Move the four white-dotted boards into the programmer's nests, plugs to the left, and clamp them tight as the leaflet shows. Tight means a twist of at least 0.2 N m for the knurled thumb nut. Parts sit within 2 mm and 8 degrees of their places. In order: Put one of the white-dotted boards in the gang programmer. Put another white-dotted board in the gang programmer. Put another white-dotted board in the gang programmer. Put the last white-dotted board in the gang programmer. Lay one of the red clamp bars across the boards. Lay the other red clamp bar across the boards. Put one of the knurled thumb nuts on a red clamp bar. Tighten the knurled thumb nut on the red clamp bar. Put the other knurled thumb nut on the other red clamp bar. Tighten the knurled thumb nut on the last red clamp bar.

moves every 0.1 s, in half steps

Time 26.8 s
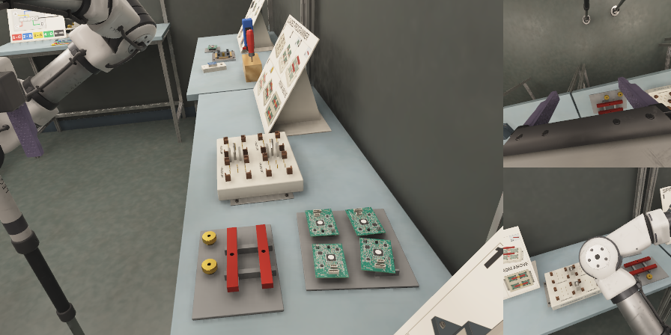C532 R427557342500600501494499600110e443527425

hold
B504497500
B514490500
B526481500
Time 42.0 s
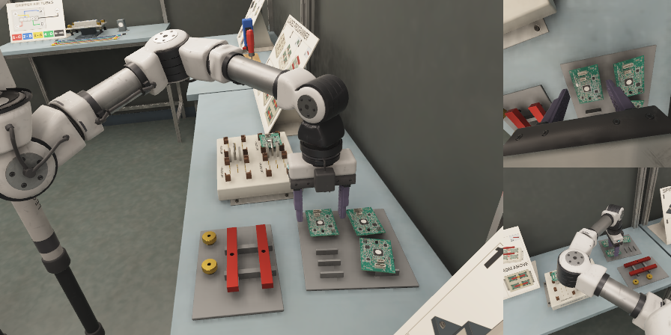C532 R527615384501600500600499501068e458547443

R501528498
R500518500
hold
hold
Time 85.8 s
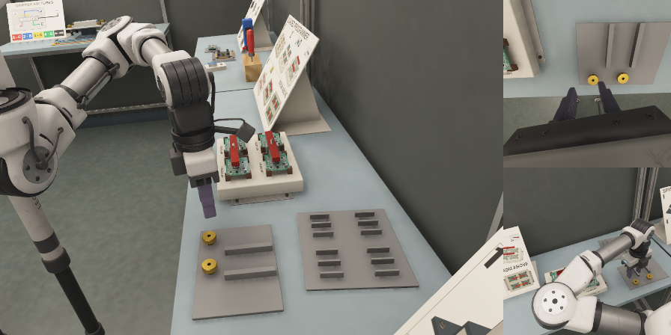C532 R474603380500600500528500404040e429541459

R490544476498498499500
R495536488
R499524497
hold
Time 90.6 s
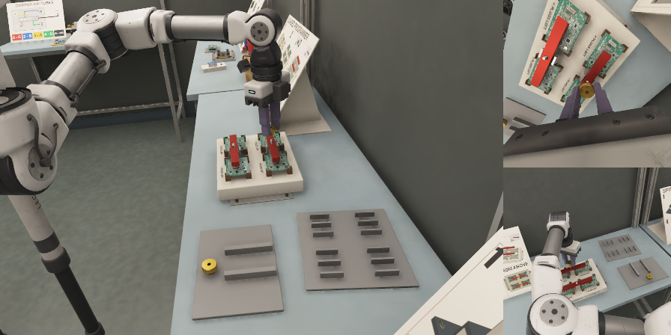C532 R507597444500600500562500578026e418536460

R501510503
hold
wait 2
R500502500
R501506498499500502500
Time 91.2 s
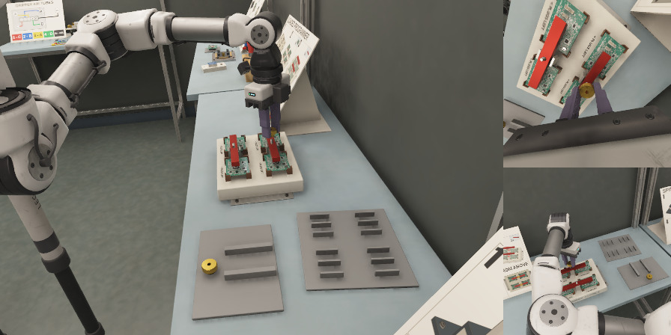C532 R507598444500600500562499578026e418537461

R501510498
R501510498
R500510500
R500510500
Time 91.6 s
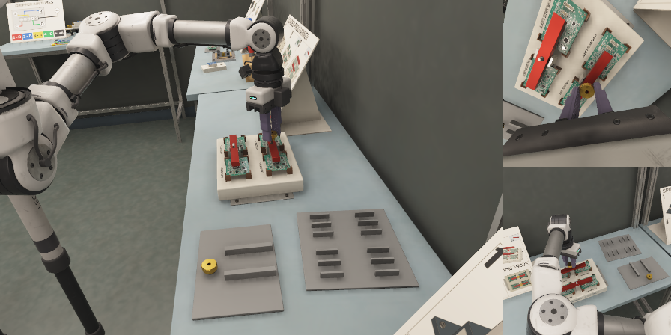C532 R507600444500600500562500578026e419538461

R500508500
R500504500
R500504500
hold
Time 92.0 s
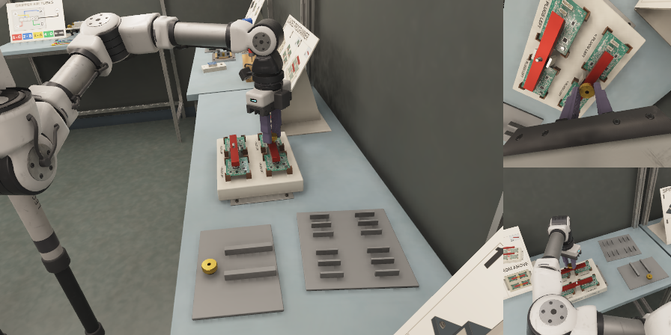C532 R507601444500600500562500578026e419539461

R500500500
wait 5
R500500500500506500500
R499500502500536500500
R499500502500572500500
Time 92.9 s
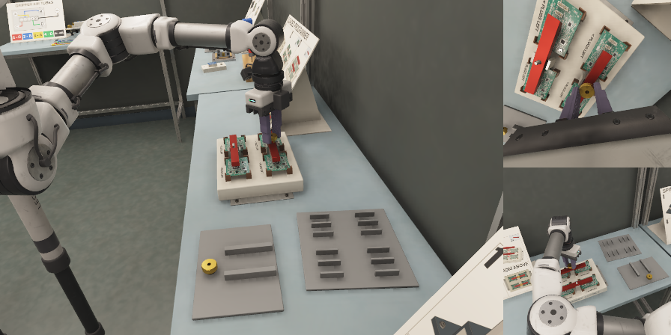C532 R507601444500600500571500570026e419539461

R499500502500598500500
R500500500500612500500
R499500502500616500500
R499500502502618501500
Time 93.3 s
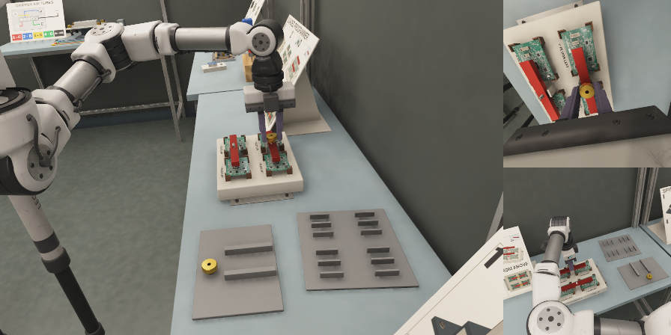C532 R507601444500600500600500498026e419545463

R499500502502618501500
R499500502500618500500e503530506
R499500502500618500500
R500500500502618501500
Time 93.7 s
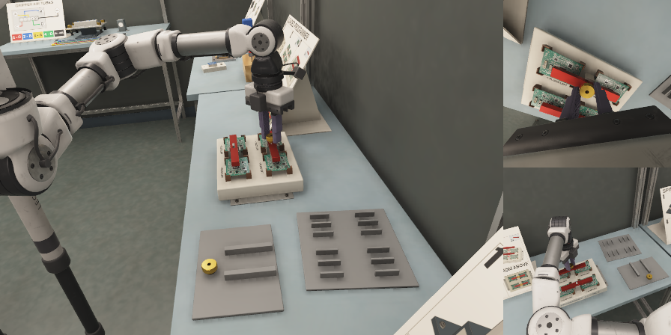C532 R507601444500600500561500420026e419550464

R500500500502618501500
R500502500500618500500
R500502500500618500500
R500502500502618501500
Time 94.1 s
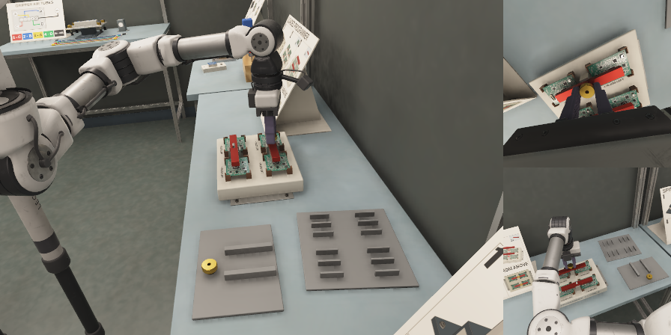C532 R507601444500600500476500403026e420554465

R500502500502618501500
R500502500500618500500
R500502500500618500500
R500502500500618500500
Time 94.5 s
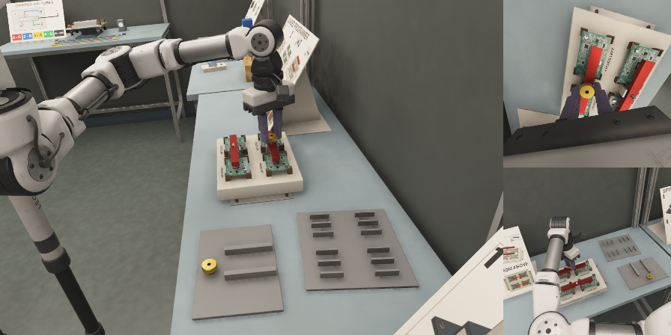C532 R507601444500600500409500458026e420557465

R500502500500618500500e497498501
R500502500502618501500e496488500
R498502499503618499500
R498502499500618500500
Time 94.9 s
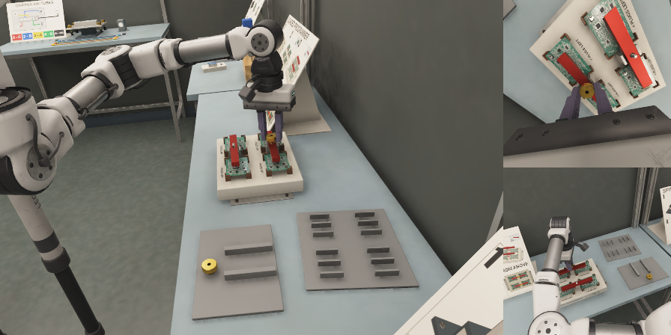C532 R507601444501600500410500544026e420557465

R498502499499618502500
R498502499502616501500
R498502499502604501500
R497502501501584503510
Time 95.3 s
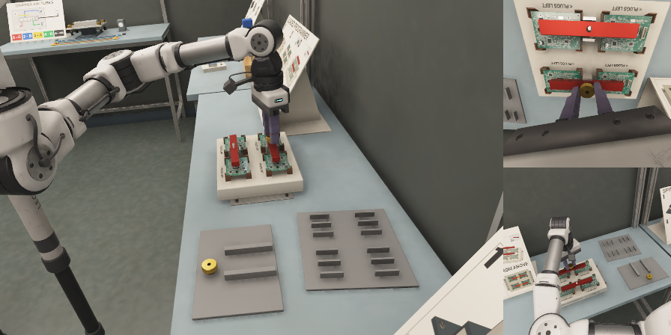C532 R507601444501600500474500597026e421560465

R497502501501550503500
hold
R500500500500502500500
hold
R500500500
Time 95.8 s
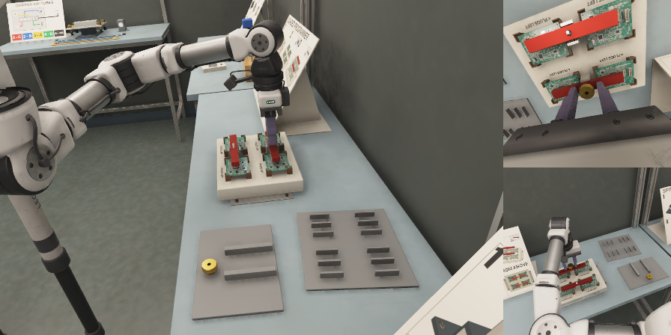C532 R507602444500600500496500600036e421560465

hold
hold
R500500500500462500500
R500500500500424500500
R500500500500400500500
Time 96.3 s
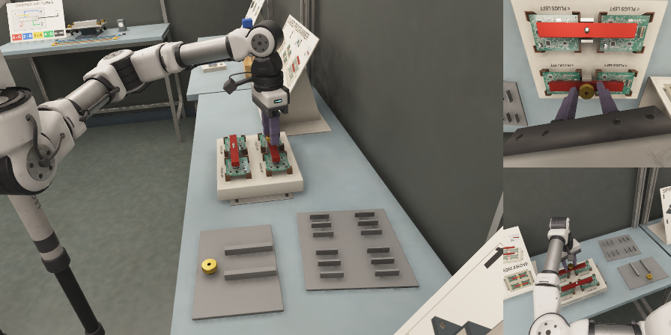C532 R507602444500600500459500591036e421559465

R500500500498388499500
R500500500498384499500
R500500500500382500500
R500500500500382500500
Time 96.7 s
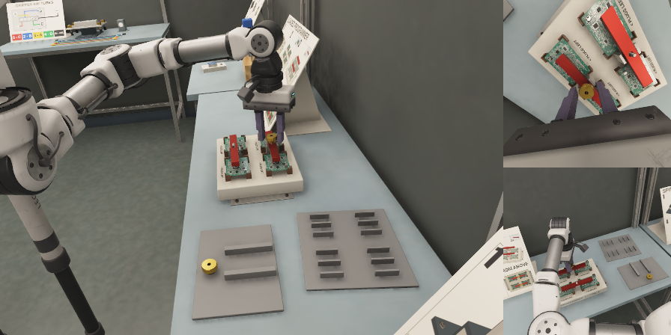C532 R507602444500600500404500527036e420556465

R500498500498382499500
R500498500498382499500
R500500500500382500500
R500500500500382500500
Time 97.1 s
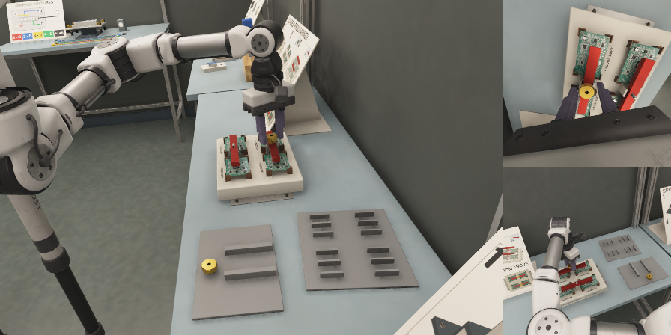C532 R507602444500600500419500441036e419552465

R500500500498382499500
R500500500498382499500
R500500500500382500500e497484496
R500500500500382500500
